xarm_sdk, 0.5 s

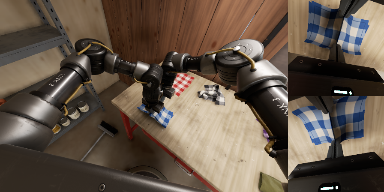R 562 -18 880, -13 7 -99, 45 89 0, 2. L 478 26 880, 12 -6 -99, -46 -89 0, 2. Base. Camera 125 14 1446, 63 12 -77, 18 -98 0
right.set_servo_cartesian([562.2, -17.8, 880.0, 180.0, -8.5, 153.0])
right.set_gripper_position(19)
left.set_servo_cartesian([478.1, 25.8, 879.9, 180.0, -8.1, -27.2])
left.set_gripper_position(17)
base.move(0.0, 0.0, 0.0)

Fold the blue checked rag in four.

right.set_servo_cartesian([564.7, -19.0, 878.8, 179.4, -22.4, 153.1])
right.set_gripper_position(0)
left.set_servo_cartesian([478.1, 25.8, 879.7, 179.9, -8.0, -27.2])
left.set_gripper_position(0)
